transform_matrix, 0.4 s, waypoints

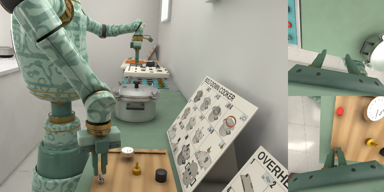R 212 -542 42, 0 1 -100, 97 25 0, 12. L 411 329 254, 0 0 -100, -13 -99 0, 60. Base. Camera 242 -1114 422, 15 95 -27, 99 -14 4
right matrix: -0.249 0.968 0.001 0.212 0.968 0.249 0.008 -0.542 0.007 0.003 -1.000 0.042; gripper: 0.012
left matrix: 0.992 -0.128 -0.003 0.411 -0.128 -0.992 0.002 0.329 -0.003 -0.001 -1.000 0.254; gripper: 0.060
base: 0.000 0.000 0.000

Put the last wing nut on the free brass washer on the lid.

right matrix: -0.249 0.969 0.003 0.211 0.969 0.249 0.006 -0.542 0.005 0.004 -1.000 0.031
